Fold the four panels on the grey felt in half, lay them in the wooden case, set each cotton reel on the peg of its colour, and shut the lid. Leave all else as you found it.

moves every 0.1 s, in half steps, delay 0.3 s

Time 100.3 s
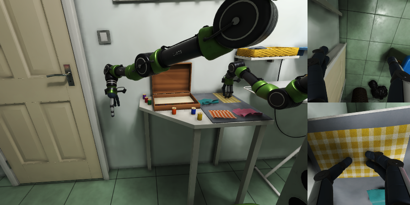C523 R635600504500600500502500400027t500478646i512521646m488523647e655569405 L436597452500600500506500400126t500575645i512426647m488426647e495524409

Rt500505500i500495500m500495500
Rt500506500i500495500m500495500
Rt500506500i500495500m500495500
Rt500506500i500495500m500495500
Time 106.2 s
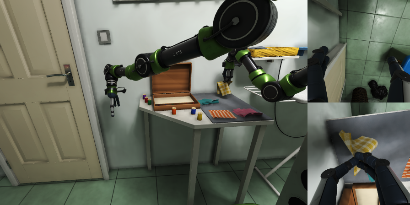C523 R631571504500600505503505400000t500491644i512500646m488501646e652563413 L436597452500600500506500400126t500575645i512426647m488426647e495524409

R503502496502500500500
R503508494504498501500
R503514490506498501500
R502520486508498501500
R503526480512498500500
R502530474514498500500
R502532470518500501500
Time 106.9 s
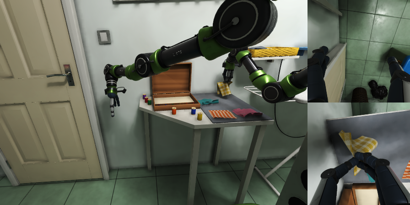C523 R631573503500600506504506400000t500491644i512500646m488501646e652564412 L436597452500600500506500400126t500575645i512426647m488426647e495524409

R503530464522500501500
R506530462526500502500
R506528458526500502500
R506530458528500502500
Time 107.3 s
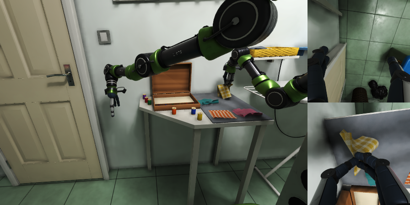C523 R631577500499599513505514401000t500491644i512500646m488501646e653570404 L436597452500600500506500400126t500575645i512426647m488426647e495524409

R504530460528500502500
R504532460528500502500
R504532462528500502500
R504532462528500502500
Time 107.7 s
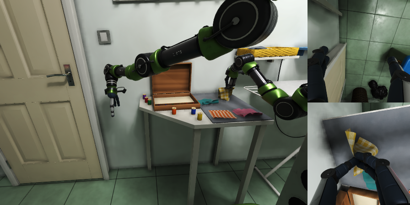C523 R632582495498596528505528404000t500491644i512500646m488501646e656577391 L436597452500600500506500400126t500575645i512426647m488426647e495524409

R506532462528500502500
R504530460528500502500
R504530458528500502500
R504528458530500502500
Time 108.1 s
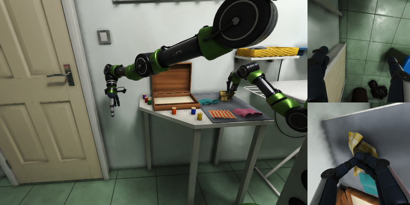C523 R632587489498591542504542410000t500492644i512500646m488501646e660583376 L436597452500600500506500400126t500575645i512426647m488426647e495524409

R504526456530500502500
R504522456530500502500
R504520458528500502500
R504516462524500502500
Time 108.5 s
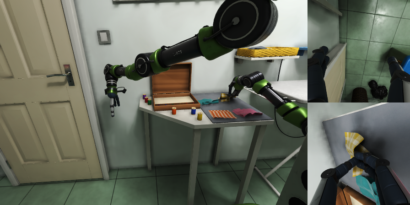C523 R633592483497583556504556417000t500492644i512500646m488501646e665586362 L436597452500600500506500400126t500575645i512426647m488426647e495524409

R503514466520500501500
R504510472516498500500
R503506478512498502500
R502504486508498501500
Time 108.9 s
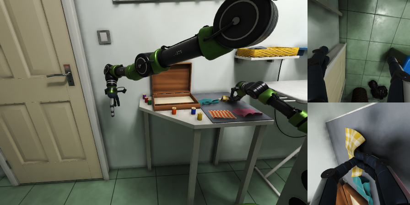C523 R633595477496573568503568427000t500492643i512500646m488501646e670586349 L436597452500600500506500400126t500575645i512426647m488426647e495524409

hold
hold
hold
hold
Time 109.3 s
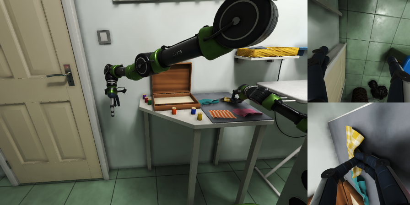C523 R633596473495567574503574433000t500492643i512500646m488501646e673586343 L436597452500600500506500400126t500575645i512426647m488426647e495524409

hold
Rt500525485i500479488
Rt500517490i500488492m500488492
Rt500501498i500505498m500505498
Rt500490502i500516501m500516501
Rt500487503i500519501m500517501
Rt500486503i500517502m500515502
Rt500494501i500507501m500507501
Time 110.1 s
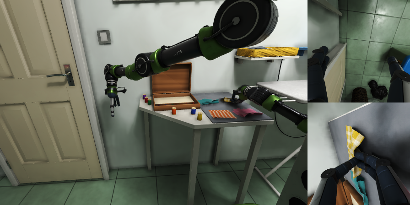C523 R633597473495567574503574433000t500492643i512501645m488502646e673586342 L436597452500600500506500400126t500575645i512426647m488426647e495524409

Rt500499500m500502500
Ri500499500
hold
hold
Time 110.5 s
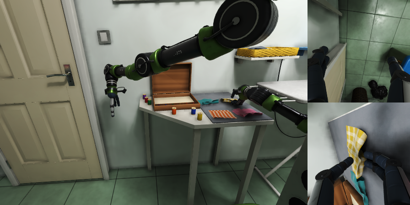C523 R633597473495567574503574433022t500480645i512519647m488519646e673586342 L436597452500600500506500400126t500575645i512426647m488426647e495524409

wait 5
R501496492t500496500i500504500m500504500
R502492484498502500500
R504484474496502499500i500503500
R505476466492502501500
R505468466484502500500
R504462470476500498500
R503460478468500497500
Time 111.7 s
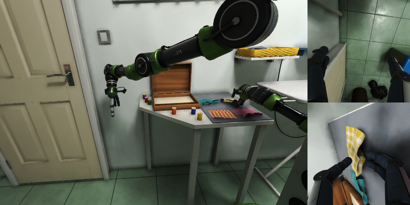C523 R633595471496568573503573432029t500476645i512523647m488523646e674585341 L436597452500600500506500400126t500575645i512426647m488426647e495524409

R503460482466500499500
R500462486466500499500
R500464486466500499500
R502468484466498497500
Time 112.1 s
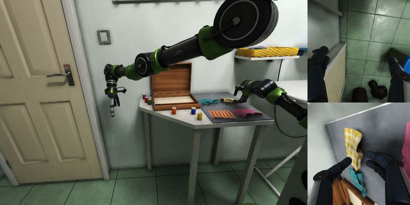C523 R634590466497577564503564423030t500476645i512523647m488523646e673586342 L436597452500600500506500400126t500575645i512426647m488426647e495524409

R503470482466498497500
R503472482466500497500
R503474482466500499500
R502476484468500499500
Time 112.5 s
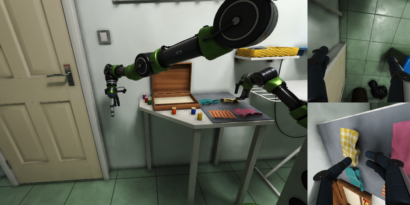C523 R634585463497588548503548412030t500476645i512523647m488523646e669586352 L436597452500600500506500400126t500575645i512426647m488426647e495524409

R502480484470500500500
R502484488476500498500
R501490490482500499500
R503494494488500498500
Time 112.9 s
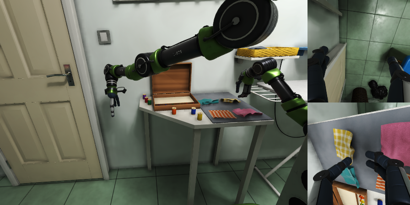C523 R634581461498594533504533406030t500476645i512523647m488523646e664586362 L436597452500600500506500400126t500575645i512426647m488426647e495524409

hold
hold
hold
hold
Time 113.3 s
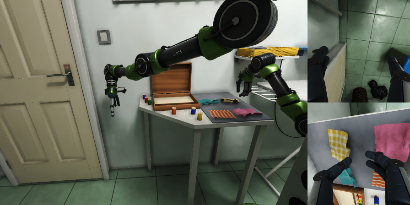C523 R634579459499598521504521402030t500476645i512523647m488523646e661585369 L436597452500600500506500400126t500575645i512426647m488426647e495524409

Rt500498501i500503501m500502501
Rt500485504i500515504m500514504
Rt500467504i500533504m500530504
Rt500457500i500539500m500544500
Rt500467497i500536496m500534497
Rt500478495i500523495m500524495
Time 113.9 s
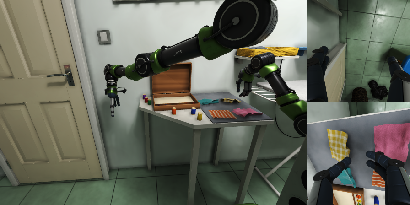C523 R634579459499598521504521402037t500472647i512527648m488527648e661585370 L436597452500600500506500400126t500575645i512426647m488426647e495524409

Rt500490497i500512497
hold
hold
R503498496t500509500i500491500m500491500
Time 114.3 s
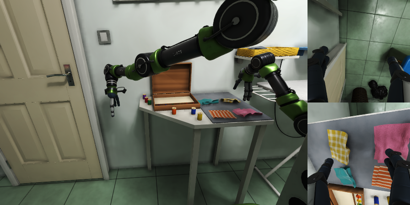C523 R634579459499598521504521402122t500430647i512569648m488569648e661585370 L436597452500600500506500400126t500575645i512426647m488426647e495524409

R503500494t500512500i500488500m500488500
R503500492t500511500i500489500m500488500
R503502490t500511499i500490499m500489499
R502502488498500500500t500511500i500489500m500489500
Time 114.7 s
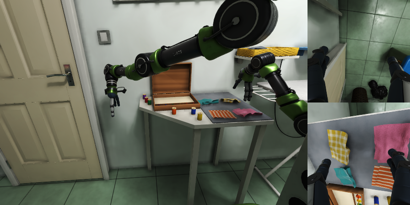C523 R634579459499598521504521402121t500430646i512568647m488569647e661585370 L436597452500600500506500400126t500575645i512426647m488426647e495524409

R502502486t500511500i500489500m500488500
R502502484498498500500t500512500i500488500m500487500
R505502482498498502500t500512500i500489500m500488500
R505502481496498501500t500511500i500489500m500488500
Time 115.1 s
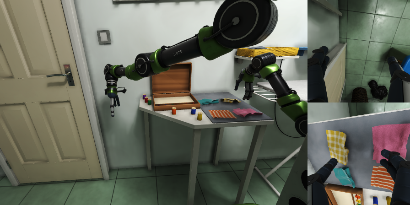C523 R634580458499598520504520402093t500444646i512554647m488554646e661585369 L436597452500600500506500400126t500575645i512426647m488426647e495524409

R505504479t500512500i500488500m500488500
R505504479496500499500t500512500i500488500m500488500
R505506479496500499500t500512500i500488500m500488500
R505504481496498499500t500512500i500488500m500489500
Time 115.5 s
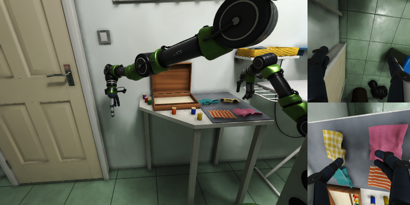C523 R635580455499598519505519402065t500458646i512541647m488540647e662585367 L436597452500600500506500400126t500575645i512426647m488426647e495524409

R505506481496498499500t500504499i500497499m500497499
R503506480496498499500t500514496i500489497m500489497
R503506478494500499500t500503500i500498500m500498500
R503506478t500512496i500490498m500491498
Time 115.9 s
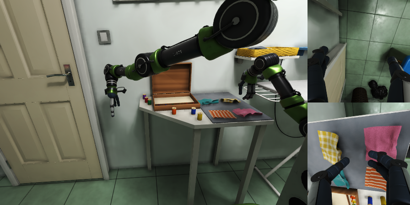C523 R635581452499599517506517402037t500472646i512528647m488526647e663585365 L436597452500600500506500400126t500575645i512426647m488426647e495524409

R505506481494500499500t500497502i500500502m500501502
R505506481i500501501
R503506480494500501500i500503501
R503506480
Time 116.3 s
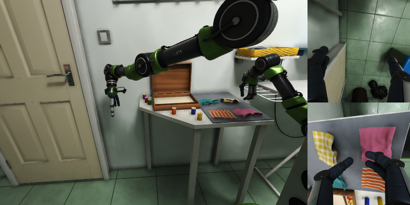C523 R635582449499599514506514401022t500481643i512521645m488520645e663586364 L436597452500600500506500400126t500575645i512426647m488426647e495524409

R503506480494500501500m500501500
R503506480
R503508480494500499500
R503508478494500499500
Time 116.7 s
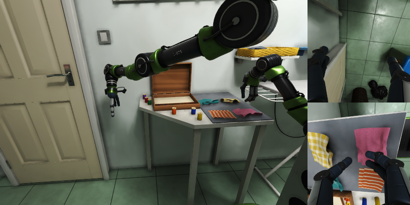C523 R636584446499599511506511401029t500476646i512523646m488522647e664586362 L436597452500600500506500400126t500575645i512426647m488426647e495524409

R503508480494500499500
R503508480494500499500
R503508482494500499500
R503508482494500501500
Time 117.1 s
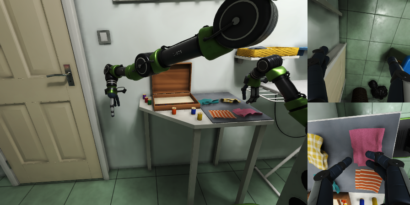C523 R636585443500600508506508400029t500476646i512523646m488523647e665586360 L436597452500600500506500400126t500575645i512426647m488426647e495524409

R503508482494500501500
R503508482494500501500
R502508484
R502506486496500499500
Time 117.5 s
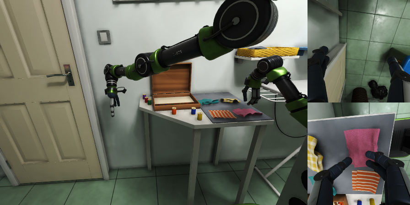C523 R636586440500600505506505400029t500476646i512523646m488523647e665586359 L436597452500600500506500400126t500575645i512426647m488426647e495524409

R504506488496500499500
hold
R503502494
hold
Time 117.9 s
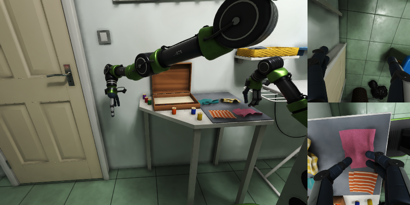C523 R636588437500600502506502400029t500476646i512523646m488523647e666586358 L436597452500600500506500400126t500575645i512426647m488426647e495524409

R501500496
hold
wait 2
R503502492
R504504486498500500500
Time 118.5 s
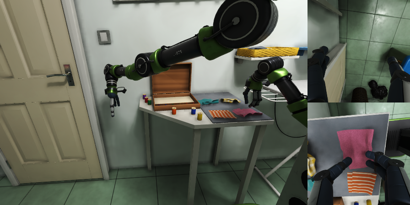C523 R636588437500600501506501400029t500476646i512523646m488523647e666586357 L436597452500600500506500400126t500575645i512426647m488426647e495524409

R505510479
R506514473
R507520469
R507522469500498500500
R504528472
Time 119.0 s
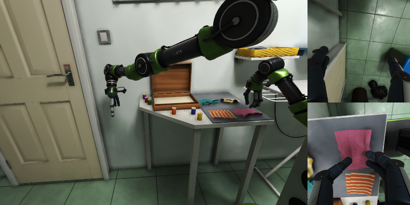C523 R636589435500600500506500400029t500476646i512523646m488523647e667586356 L436597452500600500506500400126t500575645i512426647m488426647e495524409

R503530478
R502534484
R502536486
R501532490
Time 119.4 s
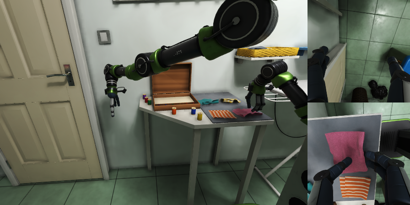C523 R637593430500600500507500400029t500476646i512523646m488523647e670586350 L436597452500600500506500400126t500575645i512426647m488426647e495524409

R503524492
R503514496
hold
hold
